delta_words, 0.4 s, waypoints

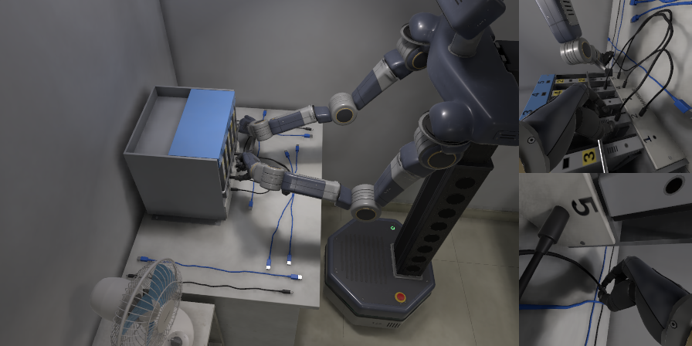R -53 1201 1230, 29 77 57, -88 -2 47, 1, tips 15 36 123, 16 60 125, 6 44 65, -10 41 58, -22 41 53. L -94 1086 903, -70 69 16, -17 5 -98, 9, tips 15 -29 124, 15 -64 125, 6 -43 74, -10 -40 66, -22 -39 59. Base. Camera 1234, -1 77 64, 100 2 0

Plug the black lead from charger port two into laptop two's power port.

R left 2 up 14 away 1 tipnear 1 ccw 6 tipleft 1 close 1t500502500i500498500m500500501r500500501l501499500 L right 1 up 1 ccw 1 open 1t500500500i500500500m500500500r500500500l500500500 B500500500
